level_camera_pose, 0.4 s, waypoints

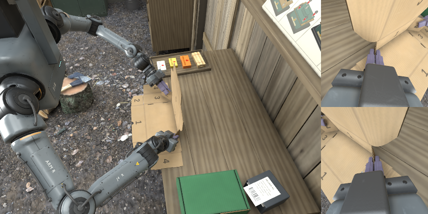R 24 937 605, 43 65 62, 80 4 -60, 6. L -6 929 899, 63 57 -54, -64 -3 -77, 6. Base. Camera 989, -3 76 65, 100 5 0
R506734401543565562580504440006 L499732475563557446436497423006 B500500500

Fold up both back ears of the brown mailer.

R502735405564570531542502409000 L496733471577561484481499402000
